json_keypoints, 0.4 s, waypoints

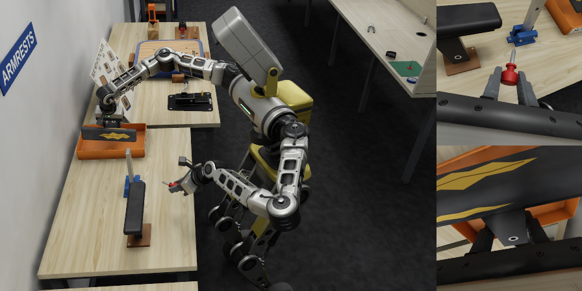R 517 -452 104, -7 -27 -96, 91 -41 5, 50. L 413 60 154, 48 -57 -67, -77 -64 0, 26. Base. Camera 744 1082 1171, -34 -71 -61, -91 42 2
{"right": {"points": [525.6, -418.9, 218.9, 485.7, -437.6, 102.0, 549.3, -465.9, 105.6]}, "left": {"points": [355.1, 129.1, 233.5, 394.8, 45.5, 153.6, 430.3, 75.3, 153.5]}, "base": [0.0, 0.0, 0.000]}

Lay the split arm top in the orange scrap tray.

{"right": {"points": [527.4, -432.6, 199.7, 486.7, -458.9, 86.0, 542.5, -479.3, 86.3]}, "left": {"points": [354.9, 129.4, 233.6, 404.7, 54.2, 153.8, 420.1, 67.1, 153.7]}, "base": [-0.1, 0.0, 0.000]}
